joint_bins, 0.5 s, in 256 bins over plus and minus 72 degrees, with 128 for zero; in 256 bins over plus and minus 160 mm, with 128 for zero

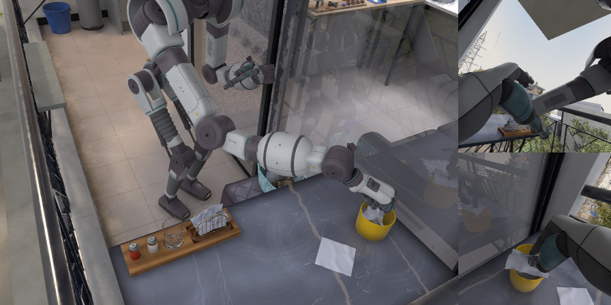R joints 78 13 -17 57 33 -53 11, 1049 -174 842, 20 33 -92, 98 -3 21, 0, tips 21 39 153, 26 58 153, 9 56 78. L joints 12 13 -11 137 106 -59 -25, 347 -58 1003, -31 -94 -16, -59 32 -75, 119, tips 21 14 152, 30 -130 154, 6 -130 154. Torso joints 419. Base. Camera 1095 -1163 1767, -42 63 -65, 80 59 5

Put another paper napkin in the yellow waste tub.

127 127 128 122 130 134 125 0 128 128 128 128 128 128 128 128 128 128 128 128 128 128 128 128 255 128 128 128 128 128 128 128 128 128 128 128 128 128
